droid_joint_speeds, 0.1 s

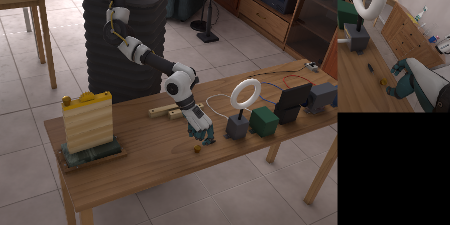R joints 12 38 67 35 -47 4, 470 -551 75, 0 0 -100, 96 -29 0, 42, tips 15 19 124, 24 75 125, 6 75 125, -10 40 66, -22 39 59. Torso joints 445. Base. Camera 572 -1518 968, -17 75 -63, 95 29 8

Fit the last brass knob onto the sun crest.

[0.16, -0.17, -0.32, -0.08, 0.14, -0.17, 0.56, 0.000, 0.000, 0.000, 0.000, 0.000, 0.000, 0.000, 0.000, 0.000, 0.000, 0.000, 0.000, 0.000, 0.000, 0.000, 0.000, 0.000, 0.000, 0.00]
